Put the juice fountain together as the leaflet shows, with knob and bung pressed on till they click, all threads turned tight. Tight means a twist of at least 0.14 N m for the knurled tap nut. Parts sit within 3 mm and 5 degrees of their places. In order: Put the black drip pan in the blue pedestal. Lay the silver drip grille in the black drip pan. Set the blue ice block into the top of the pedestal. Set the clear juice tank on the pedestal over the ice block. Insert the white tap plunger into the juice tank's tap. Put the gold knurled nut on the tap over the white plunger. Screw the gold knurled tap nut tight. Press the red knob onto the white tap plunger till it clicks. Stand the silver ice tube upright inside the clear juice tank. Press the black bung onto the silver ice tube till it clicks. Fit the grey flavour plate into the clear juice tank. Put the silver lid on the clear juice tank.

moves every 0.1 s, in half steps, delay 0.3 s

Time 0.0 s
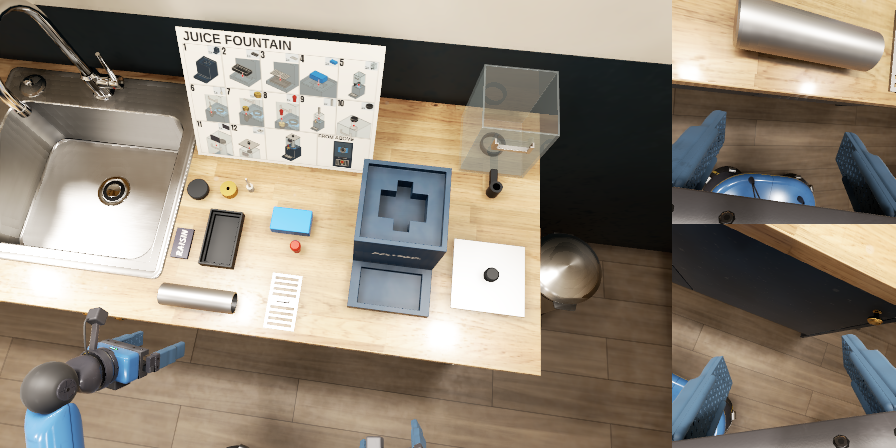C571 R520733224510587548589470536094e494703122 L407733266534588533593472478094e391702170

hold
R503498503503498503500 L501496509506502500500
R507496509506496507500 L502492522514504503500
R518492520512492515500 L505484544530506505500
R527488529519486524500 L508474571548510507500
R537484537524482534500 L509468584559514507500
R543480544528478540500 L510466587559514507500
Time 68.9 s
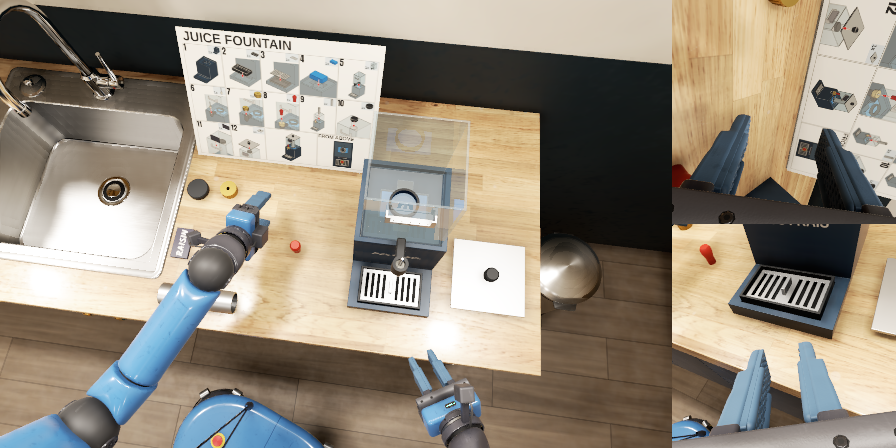C571 R534723259470558576593500537026e488701168 L455728337523565573520424562057e394699230

L451514529518540579500
L447514527516540578500
L443512526512536573500
L445512522510530566500
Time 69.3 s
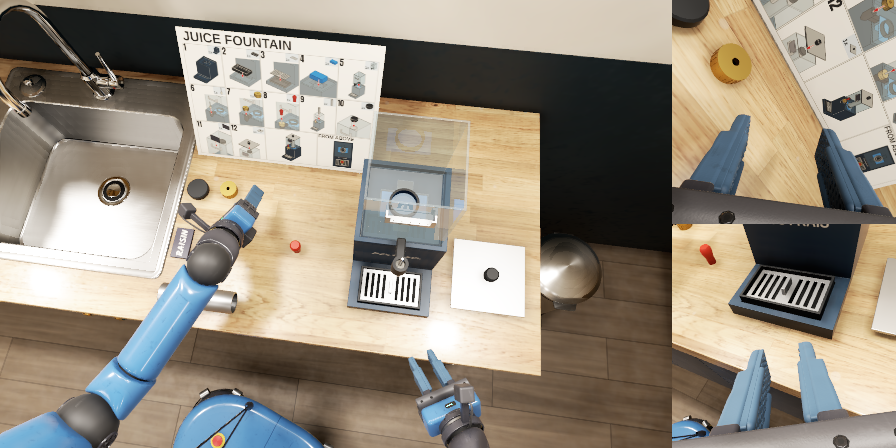C571 R534723259470558576593500537026e488701168 L444731344509562578582451530057e394698232

L460508517505522549500
L473506509502512530500
L488502504501504513500
hold
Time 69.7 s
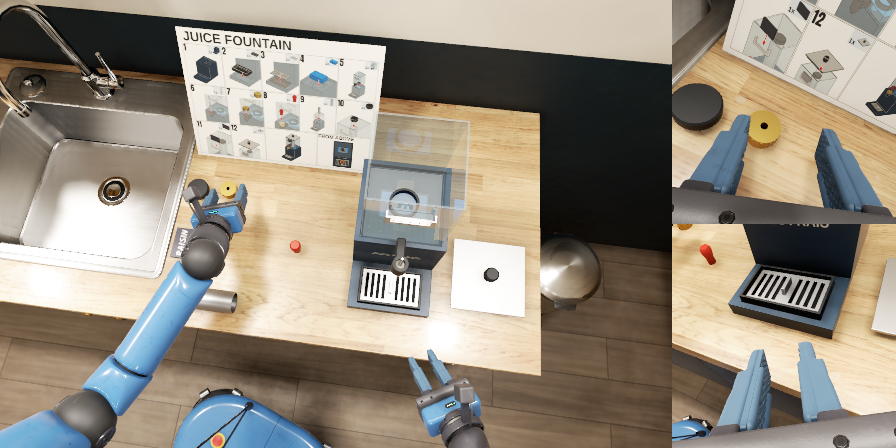C571 R534723259470558576593500537026e488701168 L433734349498558581600494506057e393698233

hold
L500506506
L499514515
L499524525
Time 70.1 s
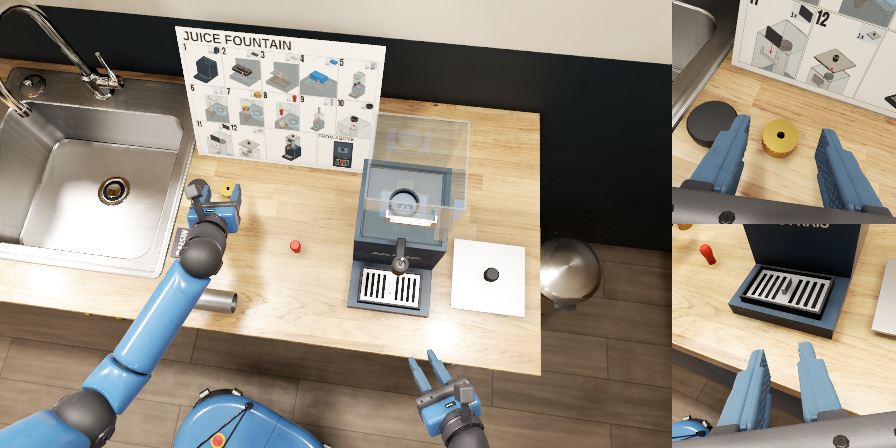C571 R534723259470558576593500537026e488701168 L431734349496557582600500504057e392698233

L500530530
L498532523
L500528513500502500500
L500522506
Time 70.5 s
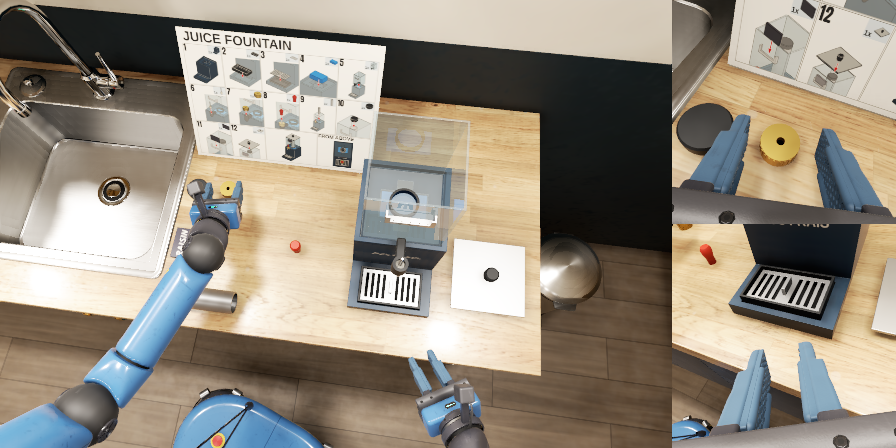C571 R534723259470558576593500537026e488701168 L431739353496557582600500505057e394697235

L501514503
L500506500
hold
hold
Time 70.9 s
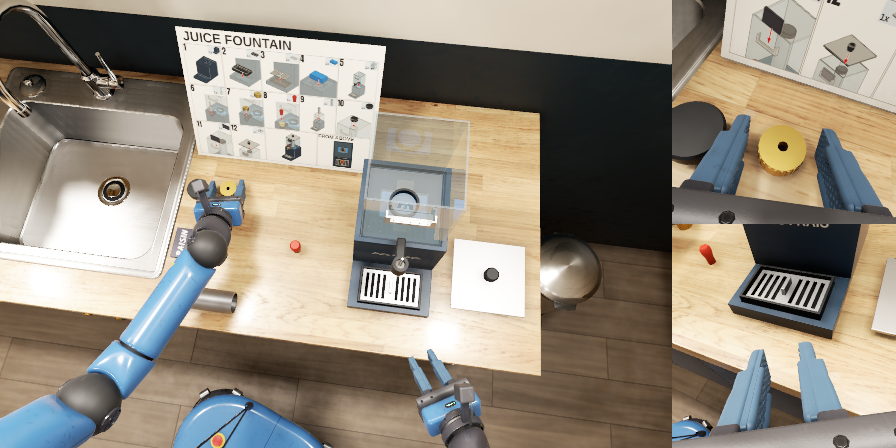C571 R534723259470558576593500537026e488701168 L431744356497557582600500504057e395696239

L500500500500500500460
L500500500500500500460
L500500500500500500460
L500500500500500500460
L500498500500500500462
hold
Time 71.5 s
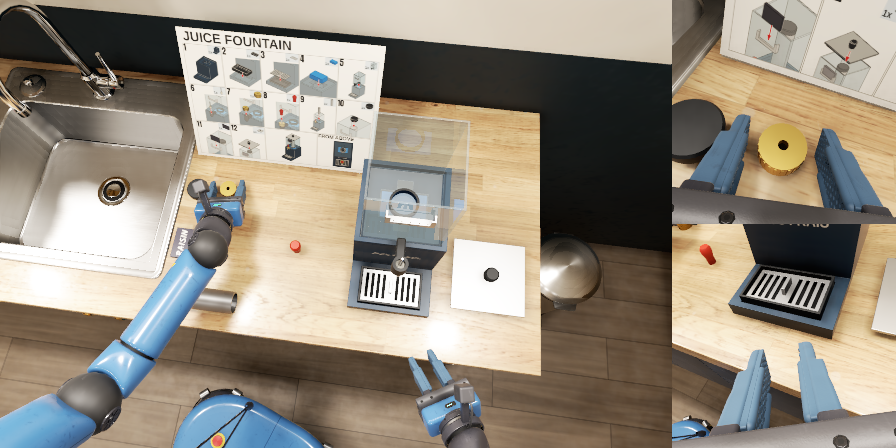C571 R534723259470558576593500537026e488701168 L431745356497557582600500504052e395695240

L500494500
L499488497
L505472493
L515454488
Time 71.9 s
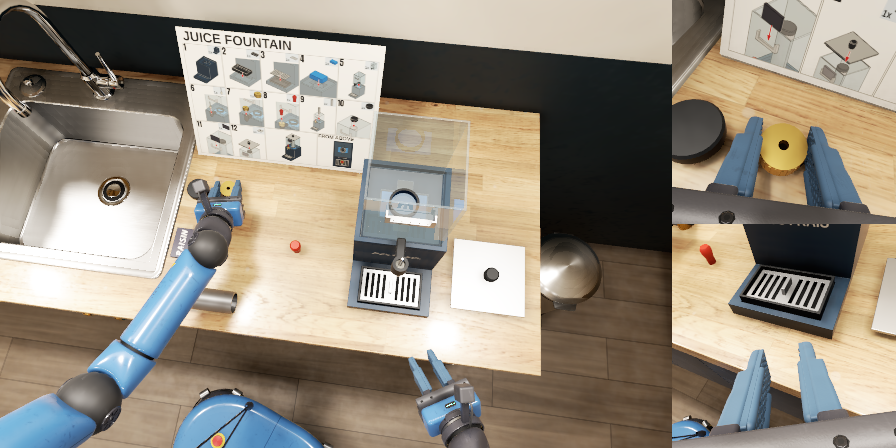C571 R534723259470558576593500537026e488701168 L431745356497558582600500504037e395695240

L534434478500502500500
L550422463500504500500
L563416451500508500500
L573418442500510500500
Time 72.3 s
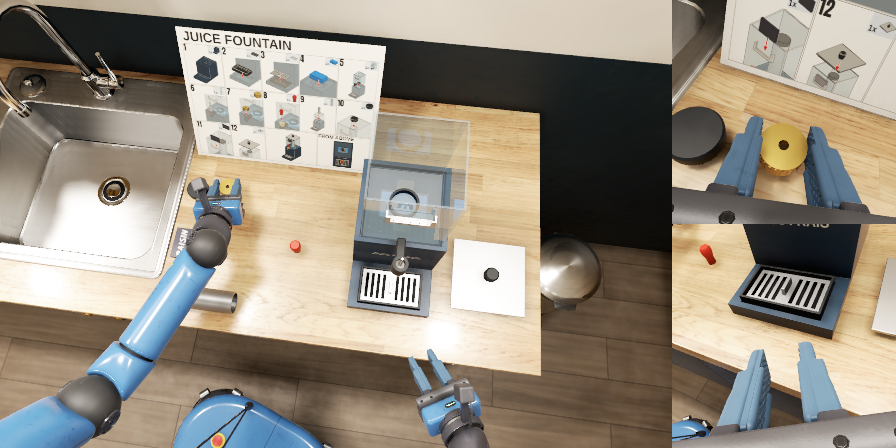C571 R534723259470558576593500537026e488701168 L433739355497558582600500504037e395696238

L577420437500510500500
L578422433500510500500
L581424432500512500500
L583426433500512500500
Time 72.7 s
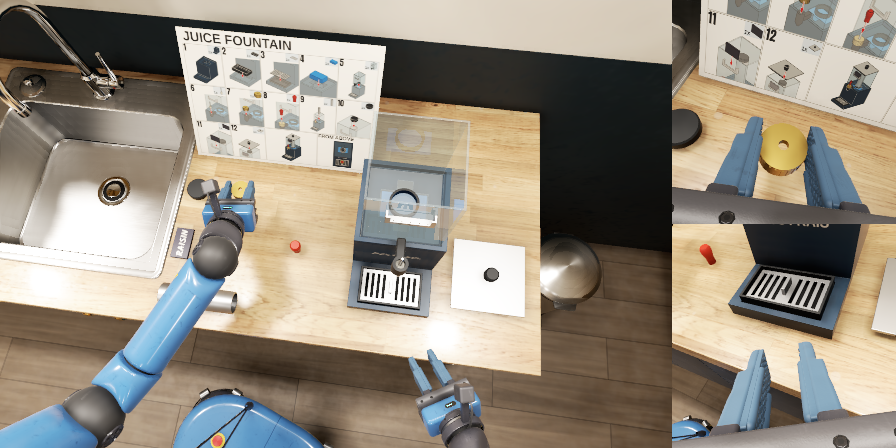C571 R534723259470558576593500537026e488701168 L446722345501558582600500498037e397697234

L585428431500514500500
L587430432500514500500
L589434433501514498500
L592438432500514500500
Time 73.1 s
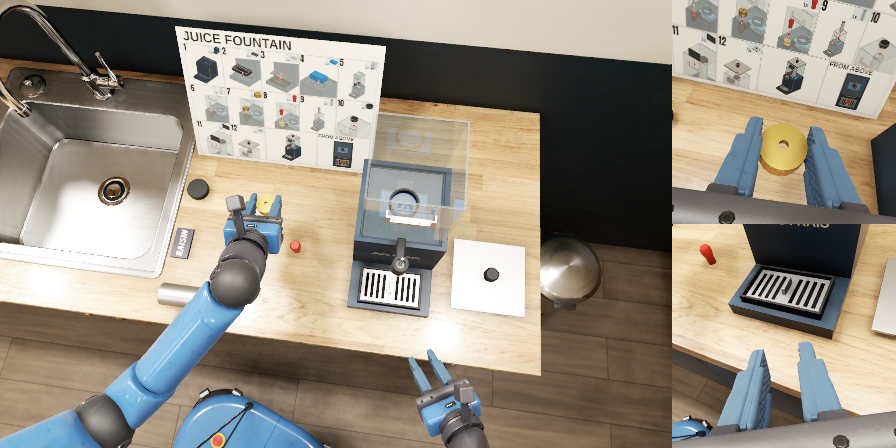C571 R534723259470558576593500537026e488701168 L464705330508558581599500490037e403696231

L595440433500514500500
L598444438500512500500
L602450444500510500500
L609458449500510500500
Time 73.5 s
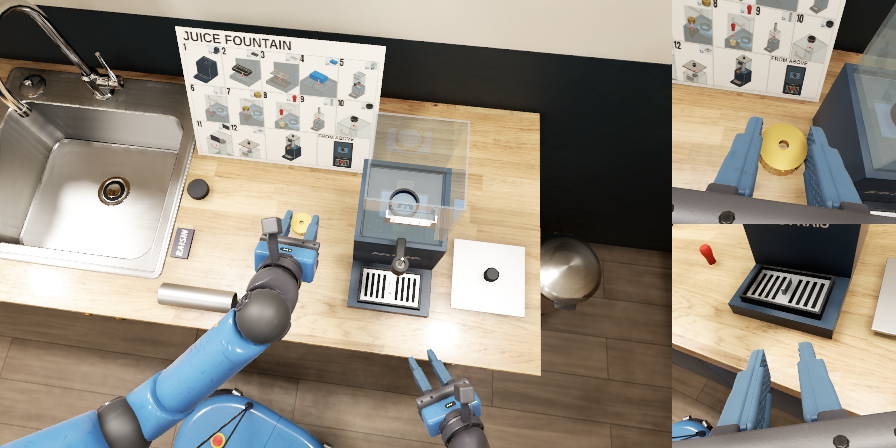C571 R534723259470558576593500537026e488701168 L483691315517558580598500479037e413693230

L607470459
L598488470501504498500
L575508483
L545524493
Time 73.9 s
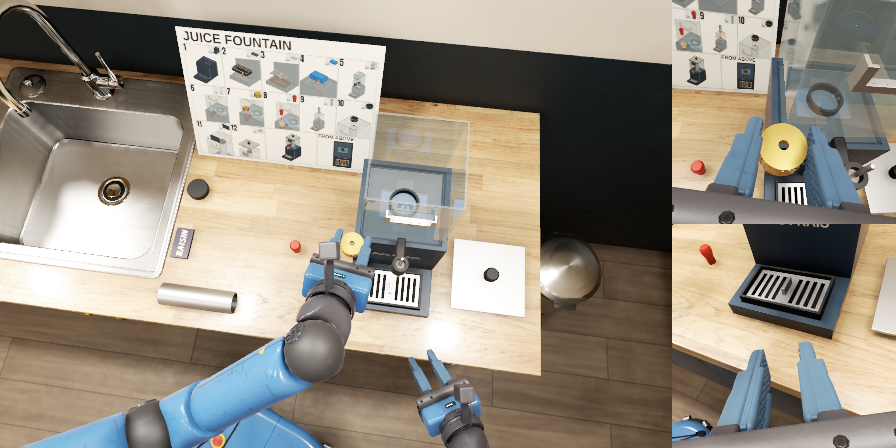C571 R534723259470558576593500537026e488701168 L509679302523557578596500471037e432682229

L522530498
L506522500
L500514500
hold
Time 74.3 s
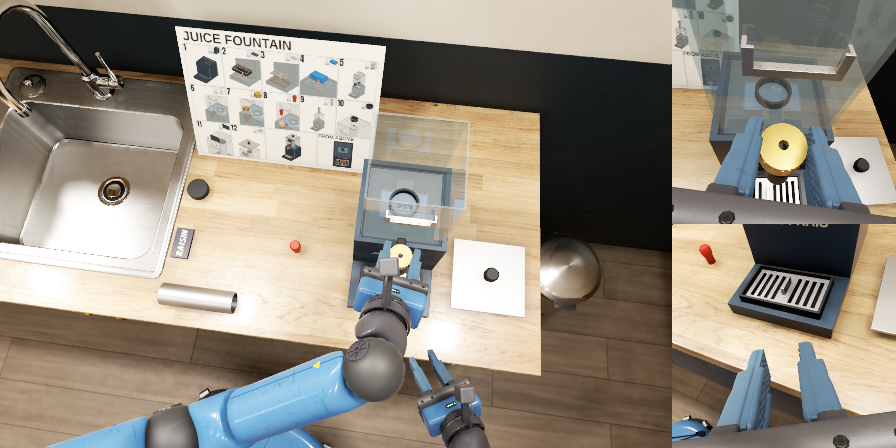C571 R534723259470558576593500537026e488701168 L523681298524557578595500470037e438677228

hold
hold
L497502501
L497506503497500501500
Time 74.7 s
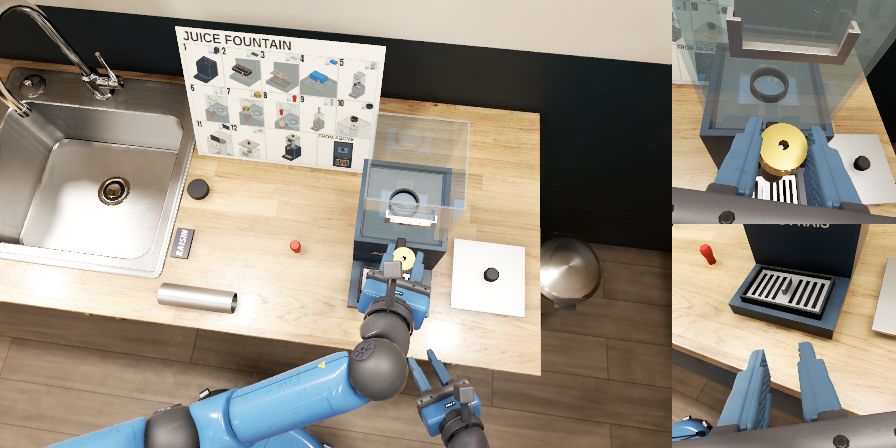C571 R534723259470558576593500537026e488701168 L524684299525557578595500470037e438677228

L499508504
L499508502
L501510498
L501510498
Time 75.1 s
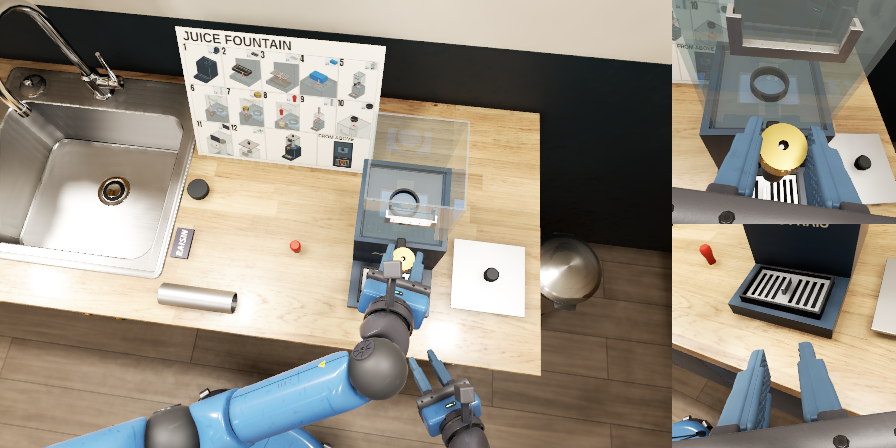C571 R534723259470558576593500537026e488701168 L524685299524558578595500470037e438677228

L501510498
L498510499
L498510499
L498510499
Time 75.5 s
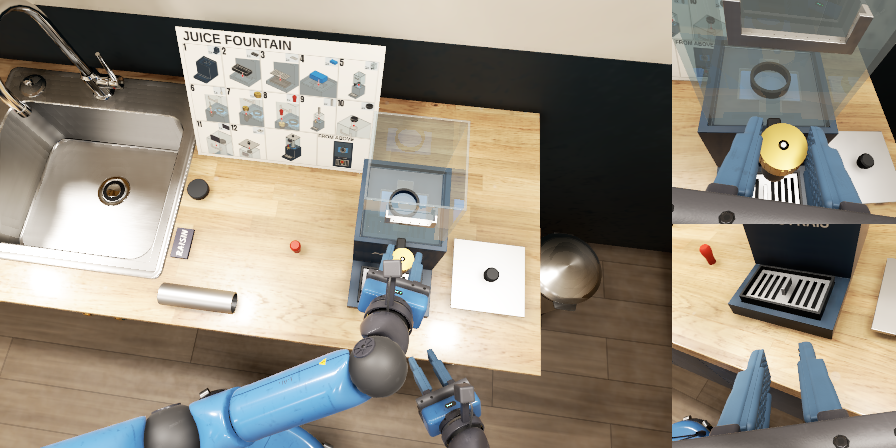C571 R534723259470558576593500537026e488701168 L524688299525558578595500470037e437677228

L500512500
L500512500
L498508499
hold
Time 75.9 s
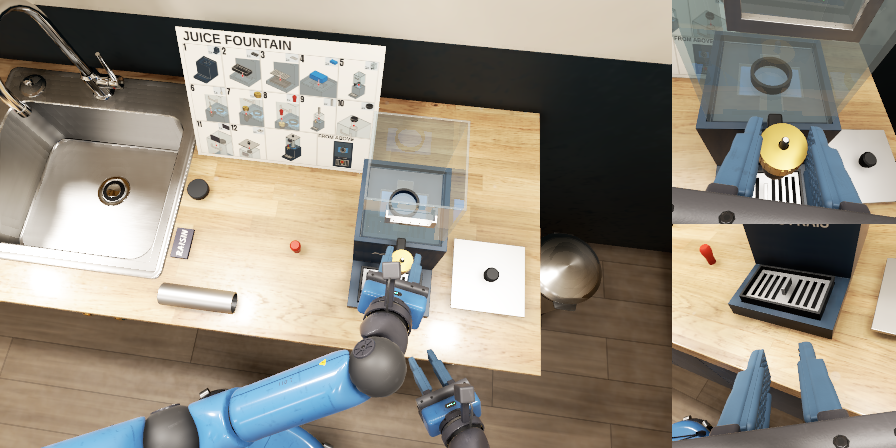C571 R534723259470558576593500537026e488701168 L524690299525558578595500470037e437678228

hold
hold
hold
hold
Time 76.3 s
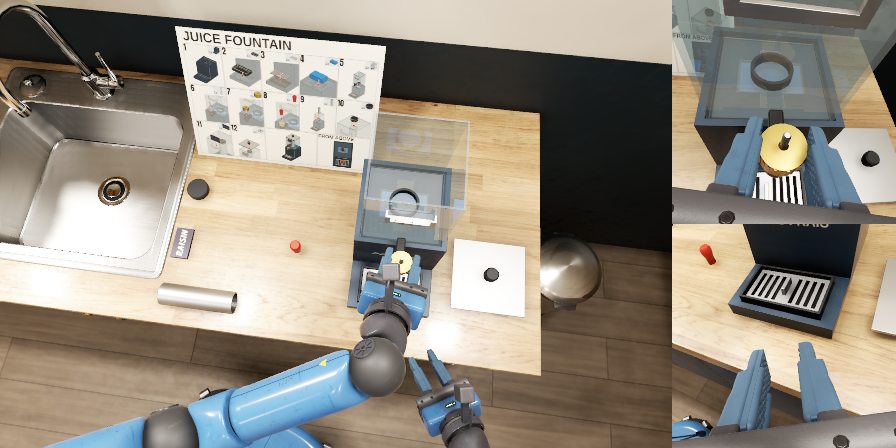C571 R534723259470558576593500537026e488701168 L524692299524558578595500470037e436678228

L500500500500500500510
L500500500500500500506
hold
hold
hold
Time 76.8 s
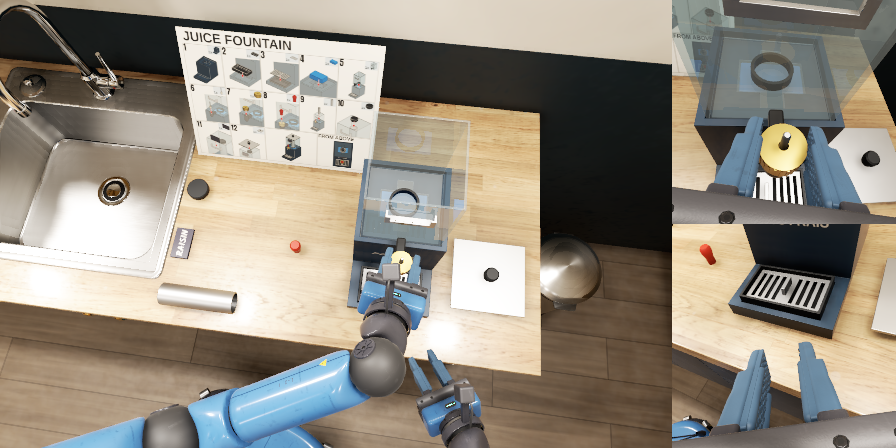C571 R534723259470558576593500537026e488701168 L524692299524558578595500470043e437678228

hold
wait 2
L500516487501500498500
L503528480
L507522498503500499500
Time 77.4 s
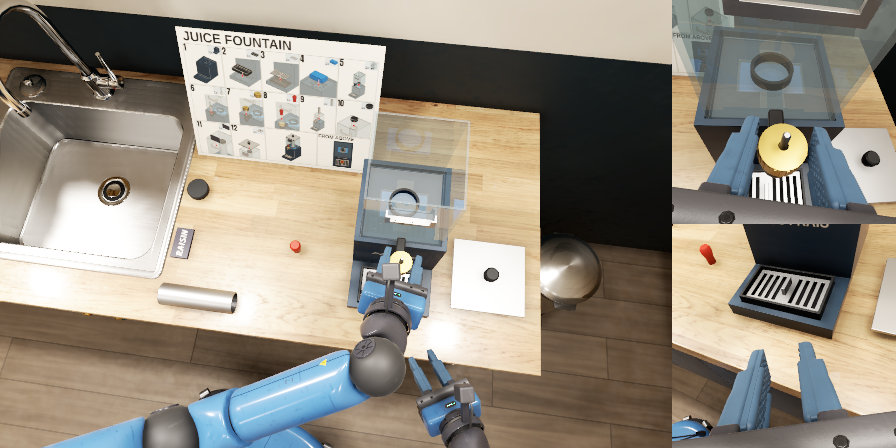C571 R534723259470558576593500537026e488701168 L524692299524558578595500470043e437678228

L512506526
L513500539
L513498541
L500500528
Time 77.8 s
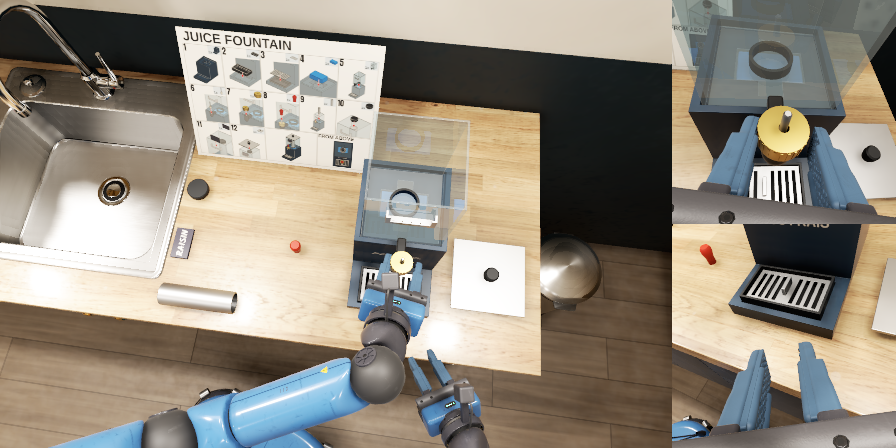C571 R534723259470558576593500537026e488701168 L524696297525557578595500470043e436679227

L491500512
L484500486
L482500468
L479500458
